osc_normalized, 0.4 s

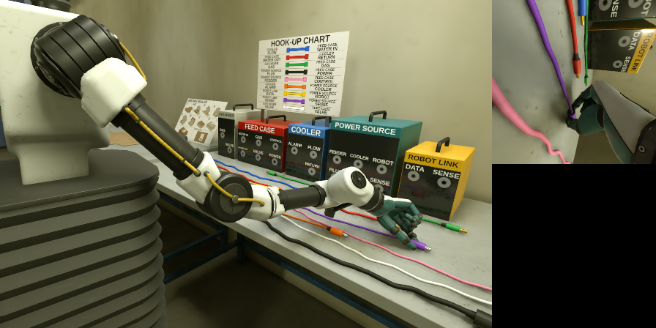R 649 -482 12, 11 -74 -66, 99 15 1, 6, tips 14 32 125, 15 62 126, 6 44 74, -10 40 66, -21 39 60. Base. Camera -60 -702 377, 60 75 -28, 79 -62 3

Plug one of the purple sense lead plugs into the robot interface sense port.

[0.000, 0.000, 0.000, 0.000, 0.000, 0.000, 1.00, 0.021, 0.172, -0.089, 0.035, -0.168, -0.102, 0.001, 0.002, -0.025, 0.000, -0.001, -0.030, 0.006, 0.003, -0.027, 0.000, 0.000, 0.000]
